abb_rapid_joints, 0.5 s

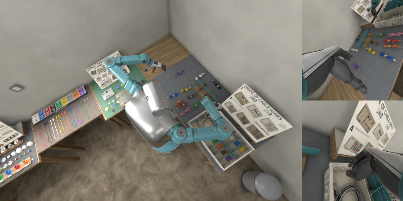R joints 79 39 -101 103 38 -93 121, 500 -250 138, 2 -4 -100, 66 -75 5, 12, tips 15 33 124, 21 60 125, 4 61 125. L joints 44 107 -45 133 99 -41 -4, 348 345 308, 0 0 -100, -83 56 0, 96, tips 15 12 123, 21 -106 124, 4 -106 125. Torso joints 374. Base. Camera -54 -335 1450, 12 39 -91, 76 -63 -17
T_ROB_R: MoveAbsJ [79.2,38.7,-101.2,103.0,38.4,-93.2,121.2], vmax, fine, tool0;
T_ROB_R: g_MoveTo 12.0;
T_ROB_R: Set_thumb [14.9,33.4,123.9];
T_ROB_R: Set_index [20.9,60.3,125.3];
T_ROB_R: Set_middle [3.6,60.5,125.2];
T_ROB_L: MoveAbsJ [44.0,106.6,-44.7,133.5,98.7,-41.3,-3.5], vmax, fine, tool0;
T_ROB_L: g_MoveTo 96.0;
T_ROB_L: Set_thumb [15.2,12.0,123.1];
T_ROB_L: Set_index [21.2,-105.7,124.2];
T_ROB_L: Set_middle [4.1,-106.2,125.3];
Set_torso [373.9];
Set_base [0.0,0.0,0.0];

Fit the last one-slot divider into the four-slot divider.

T_ROB_R: MoveAbsJ [81.5,22.7,-101.5,82.7,40.0,-75.5,99.8], vmax, fine, tool0;
T_ROB_R: g_MoveTo 12.3;
T_ROB_R: Set_thumb [15.0,33.7,123.9];
T_ROB_R: Set_index [20.9,59.6,125.3];
T_ROB_R: Set_middle [3.6,60.6,125.1];
T_ROB_L: MoveAbsJ [44.1,106.7,-44.7,133.5,98.9,-41.2,-3.6], vmax, fine, tool0;
